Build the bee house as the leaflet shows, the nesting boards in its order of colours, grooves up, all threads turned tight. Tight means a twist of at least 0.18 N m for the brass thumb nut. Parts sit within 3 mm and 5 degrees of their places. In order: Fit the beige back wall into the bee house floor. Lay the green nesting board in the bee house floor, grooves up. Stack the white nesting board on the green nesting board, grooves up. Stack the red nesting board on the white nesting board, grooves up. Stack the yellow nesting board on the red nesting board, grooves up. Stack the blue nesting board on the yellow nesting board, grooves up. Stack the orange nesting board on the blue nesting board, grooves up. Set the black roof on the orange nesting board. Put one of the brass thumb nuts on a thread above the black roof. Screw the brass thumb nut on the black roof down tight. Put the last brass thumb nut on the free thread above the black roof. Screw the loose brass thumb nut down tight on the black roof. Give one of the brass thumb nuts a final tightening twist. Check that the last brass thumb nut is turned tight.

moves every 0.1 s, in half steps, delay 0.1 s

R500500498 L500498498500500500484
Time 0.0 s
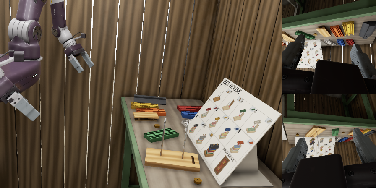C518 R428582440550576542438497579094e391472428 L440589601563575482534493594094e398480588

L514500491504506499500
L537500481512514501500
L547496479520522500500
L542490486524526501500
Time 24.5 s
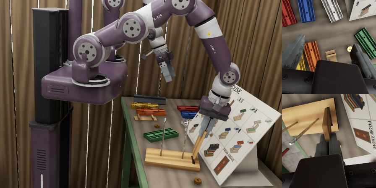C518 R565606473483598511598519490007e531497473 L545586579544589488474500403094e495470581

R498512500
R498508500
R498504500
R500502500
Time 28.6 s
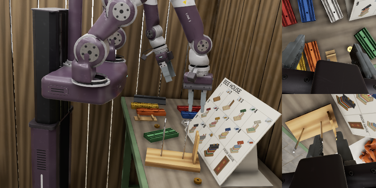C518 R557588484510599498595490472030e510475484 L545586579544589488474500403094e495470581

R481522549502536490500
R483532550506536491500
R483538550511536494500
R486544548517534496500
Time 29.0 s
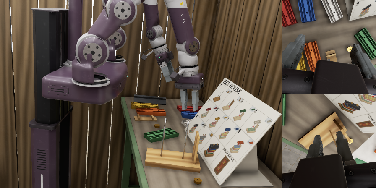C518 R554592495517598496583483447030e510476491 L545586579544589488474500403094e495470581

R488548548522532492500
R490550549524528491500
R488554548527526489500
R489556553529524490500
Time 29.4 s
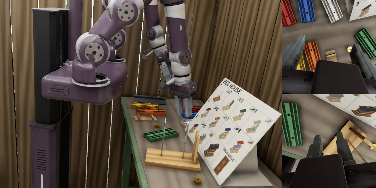C518 R552601505521598504569488428030e516482497 L545586579544589488474500403094e495470581

R488558557527520489500
R490550549521516490500
R492536537511508494500
R493520523
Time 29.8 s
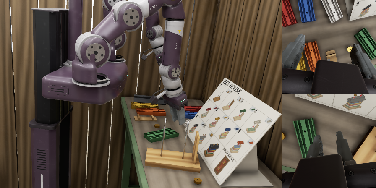C518 R550615518531593518554499416030e524492504 L545586580544589488474500403094e495470581

R496506507502500498500
hold
hold
hold
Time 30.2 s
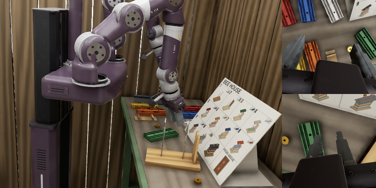C518 R550617521532593520553500415030e525495506 L545586580544589488474500403094e495470581

B496499500
B485497500
B471494500
B458490500
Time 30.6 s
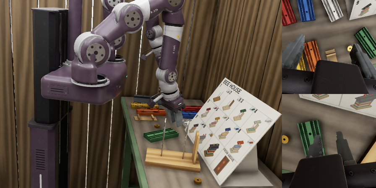C518 R548618521531593520553500415030e522495506 L544587579543589488474500403094e492470581

B449488499
B447488499
B451489500
B459491500
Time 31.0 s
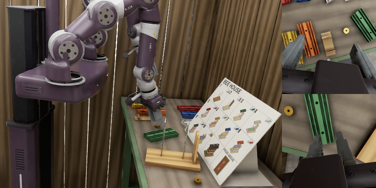C518 R525617517532593520553500415030e501495503 L520586576544589488474500404094e470470578

B472494499
B488498500
hold
hold
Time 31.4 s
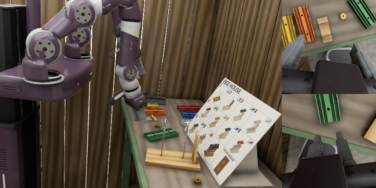C518 R512617516532592520553500415030e488495502 L507586574544589488474500404094e458470576

hold
hold
hold
hold
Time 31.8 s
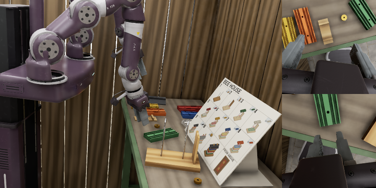C518 R514617516532593520553500415030e488495502 L509586575544589488474500404094e458470576

hold
hold
L511488466500510498500
L520478435501520494500
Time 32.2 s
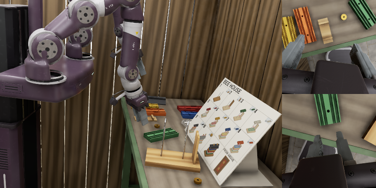C518 R513617516532593520553500415030e488495502 L509586575544589488474500404094e458470576

L520478435500526490500
L515480448498532489500
L515482458498536491500
L516484463496538491500
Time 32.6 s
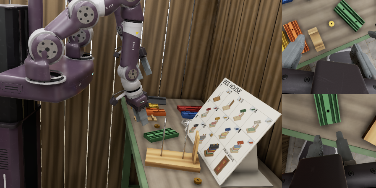C518 R513617516532593520553500415030e488495502 L514582562546587480456503410094e458469573

L518484465496536491500e516502503
L519484467495536493500e518502504
L519484467495536495500
L521484470497536497500
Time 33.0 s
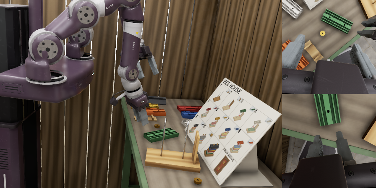C518 R513617516532593520553500415030e488495502 L518579555543583466433504426094e461469573

L525484471498536500500
L529482471498536500500
L529482471500536502500
L529482471502536502500
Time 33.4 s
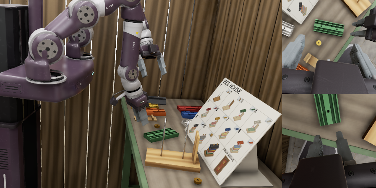C518 R513617516532593520553500415030e488495502 L524576548532582453416503447094e468469573

L533482472502536502500
L537480471503536503500
L544480468505536503500
L548478465505536503500
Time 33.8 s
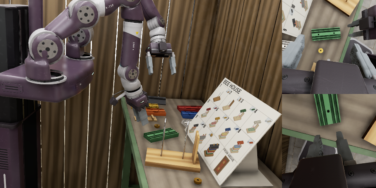C518 R513617516532593520553500415030e488495502 L532572543516584448404501472094e476472572

L555474461506530501500
L560470460504522499500
L548476467500512498500
L529484478
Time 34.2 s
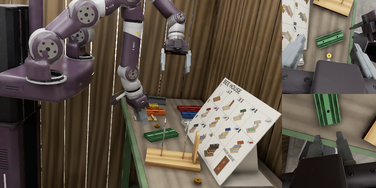C518 R514617516532593520553500415030e488495502 L545567535502587450400499495094e486478568

L513490488
hold
hold
hold
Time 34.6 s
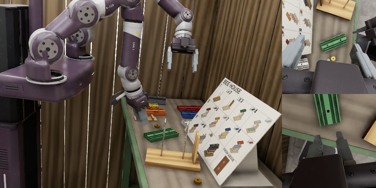C518 R513617516532593520553500415030e488495502 L549565532502587450400500497094e488480567

R498498500500500500540
R498498500500500500540 L498498500
R498498500500500500537
hold
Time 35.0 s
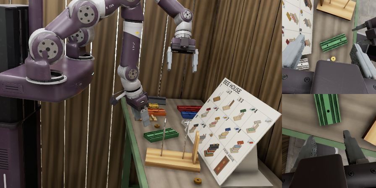C518 R513617516532593520553500415070e488495502 L549565532502586450400500496094e488480567

R502504500
R517530508
R534554515
R537562518
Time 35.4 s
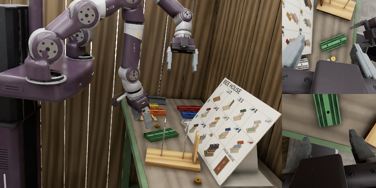C518 R515620517532593520553500415078e490498503 L549565532502586450400500496094e488480567

R533560517500500498500
R524550513
R515538507
R505520503
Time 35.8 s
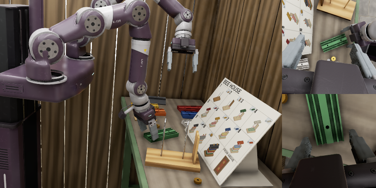C518 R523633521532593520553500415078e496511506 L549565532502586450400500496094e488480567

hold
hold
R498498500500500500460
R498498500500500500460
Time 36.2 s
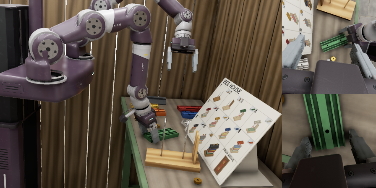C518 R524636521532593520553500415078e497514506 L549565532502586450400500496094e488480567

R498498500500500500460
R498498498500500500490
R498498498500500498490
R498498500500500498490
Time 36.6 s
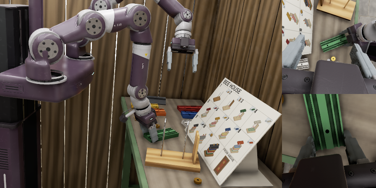C518 R524636521532593520553500415058e497514506 L549565532502586450400500496094e488480567

hold
Re491502496 Le502502500
hold
R497468497e478474489 Le502502500
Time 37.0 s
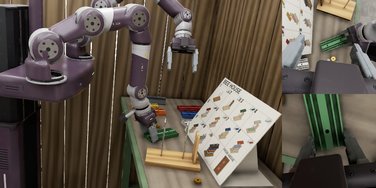C518 R524636521533592520553500415058e496514506 L549565532502586450400500496094e488480567

R499422496
R495396485500504500500
R493394468502510500500
R494398454504518501500
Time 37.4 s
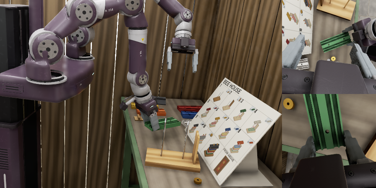C518 R523620519533592520551500414058e490502502 L549565532502586450400500496094e488480567

R494402443504528501500
R493410437502534502500
R496420432499536504500
R501430431499536504500
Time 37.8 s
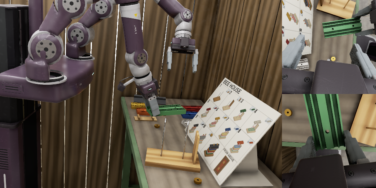C518 R522599506536592515532503405058e478484492 L549565532502586450400500496094e488480567

R504440431497538505500e442472465 Le504502501
R508454432495536503500e441494469 Le504502501
R512466435496534501500e458504475 Le500500500
R519476441496530499500
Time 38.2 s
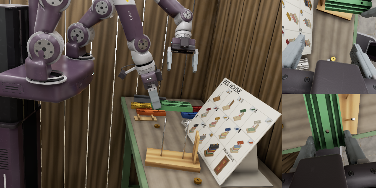C518 R523589492536593503505502400058e466477485 L549565532502586450400500496094e488480567

R523484450497522497500
R519490461498514498500
R512492474
R505494485
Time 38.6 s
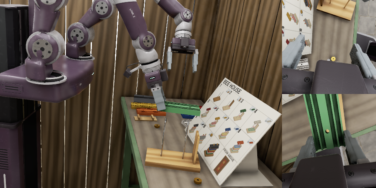C518 R528586482536593497491501400058e464478481 L549565532502586450400500496094e488480567

hold
hold
R500498500
hold
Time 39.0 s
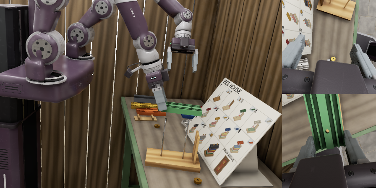C518 R528586481537593497491500400058e465477480 L549565532502586450400500496094e488480567

hold
R496508499
R493524496498502498500
R493528496
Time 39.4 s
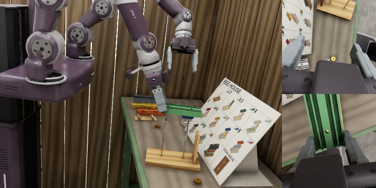C518 R528588481537593497491500400058e466478480 L549565532502586450400500496094e488480567

R494524499
R496518499
R496514499
R498510500
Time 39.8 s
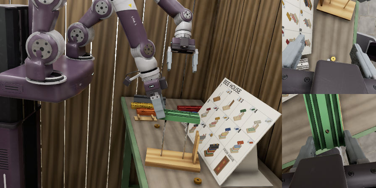C518 R528593480537593496490500400058e467483480 L549565532502586450400500496094e488480567

R498510500
R498506500
R498500500
hold
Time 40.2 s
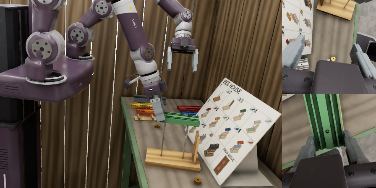C518 R528595480537593496490500400058e467485480 L549565532502586450400500496094e488480567

hold
R498532500
R498566500
R498576500
R496574499
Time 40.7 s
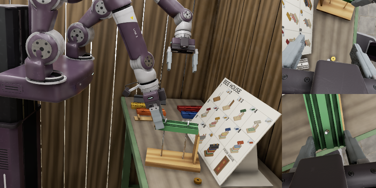C518 R528605480537593496490500400058e469491481 L549565532502586450400500496094e488480567

R496574501
R496576501
R496576499
R496572499
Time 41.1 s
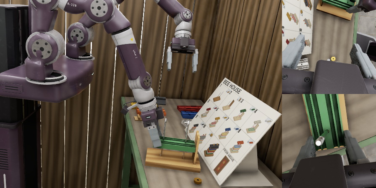C518 R528620481537593496490500401058e470508481 L549565532502586450400500496094e488480567

R496550499
R498526500
R498510500
hold
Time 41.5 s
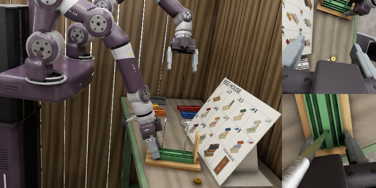C518 R528632480537593496490500400058e470519481 L549565532502586450400500496094e488480567

hold
hold
R498500500500500500521
hold
hold
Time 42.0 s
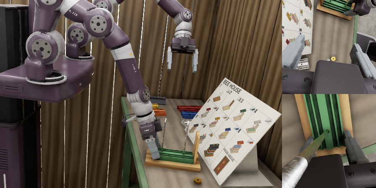C518 R528632480537593497490500400059e470520480 L549565532502586450400500496094e488480567

R498498502
R489476502 L499496524502492500500
R475436503e479438502 L502492566504480501500e496494509
R469414520498496500500e478416509 L503488591506470501500e494492519
